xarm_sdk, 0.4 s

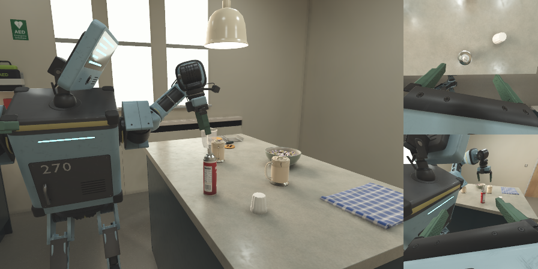R 345 -102 332, -38 92 -9, 90 39 20, 110. L 256 467 270, 9 21 -97, 98 -21 5, 110. Camera 1085 115 436, -91 37 -20, 38 92 -1
right.set_servo_cartesian([345.5, -101.9, 331.8, 114.8, -77.5, 178.3])
right.set_gripper_position(850)
left.set_servo_cartesian([255.5, 466.8, 270.1, 177.3, -13.2, 78.8])
left.set_gripper_position(850)

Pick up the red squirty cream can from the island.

right.set_servo_cartesian([345.8, -101.7, 331.8, 114.8, -77.5, 178.3])
left.set_servo_cartesian([242.5, 478.6, 267.3, 179.0, -13.5, 82.8])
